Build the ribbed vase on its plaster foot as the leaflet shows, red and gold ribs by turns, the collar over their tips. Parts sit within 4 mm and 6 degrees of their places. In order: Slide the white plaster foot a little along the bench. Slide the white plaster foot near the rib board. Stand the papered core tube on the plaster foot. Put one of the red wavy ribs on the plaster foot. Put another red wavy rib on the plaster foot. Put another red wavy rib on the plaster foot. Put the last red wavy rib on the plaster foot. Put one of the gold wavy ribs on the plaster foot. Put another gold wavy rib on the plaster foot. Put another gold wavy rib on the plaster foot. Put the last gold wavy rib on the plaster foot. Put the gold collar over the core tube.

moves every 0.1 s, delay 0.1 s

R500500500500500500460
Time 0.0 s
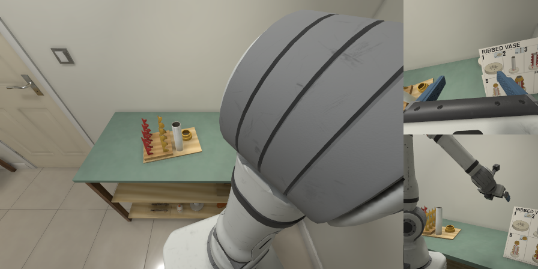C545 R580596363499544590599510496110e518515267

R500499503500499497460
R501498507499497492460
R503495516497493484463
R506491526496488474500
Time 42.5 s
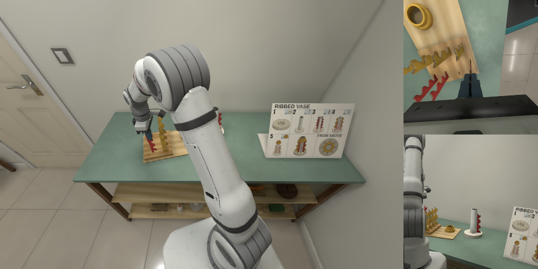C545 R442640374500600500498500400003e492529313

R545501489499518500500
R549500503500518500500
R553500516500520500500
R556500524500521499500
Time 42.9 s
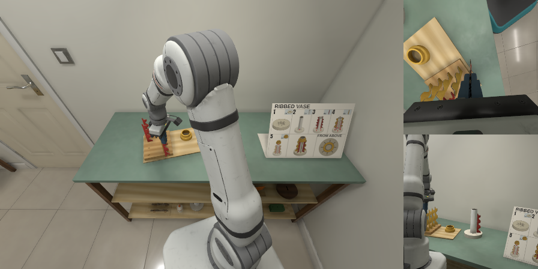C545 R462640374499600500471500404003e502524310

R558501528500522499500
R558501528500522499500
R557501528500522500500
R557500528500522500500
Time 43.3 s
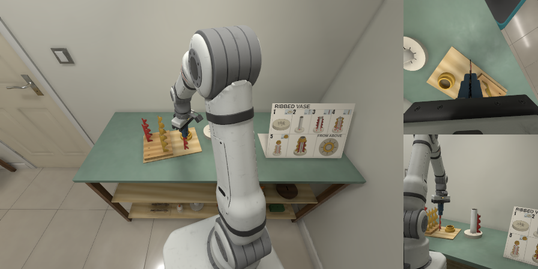C545 R486640385499600500442499418003e511525314

R557500529500522499500
R557500529500523499500
R557500528500522499500
R555501527500521499500
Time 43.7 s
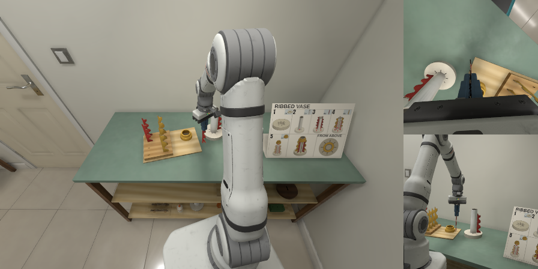C545 R510640397499600500419499441003e519527321

R547500526500519499500
R537501526500515500500
R521501529501510500500
R507503532501506499500
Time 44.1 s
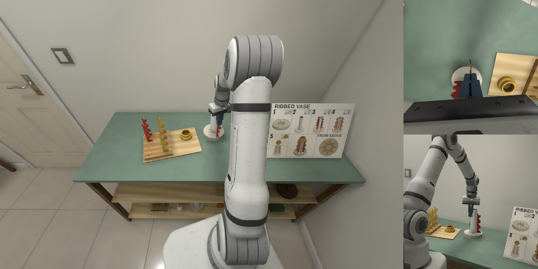C545 R525641408499600500408499461003e525532329

R496506529500503499500
R492509524
R494510514
R497510505
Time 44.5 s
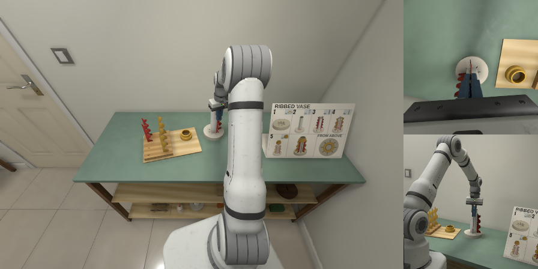C545 R523644418500600499407500463003e524538337

R500507501
hold
R500500500
hold
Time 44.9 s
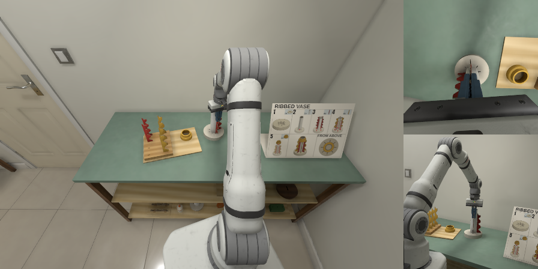C545 R523646418500600500407500463003e524539338

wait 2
R500501501
R499502502
R499506502
R500508500
R500506499
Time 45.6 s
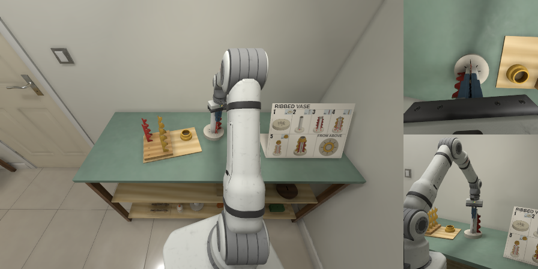C545 R523648419500600500407500463003e524540339

hold
hold
hold
R500505500
R500509500
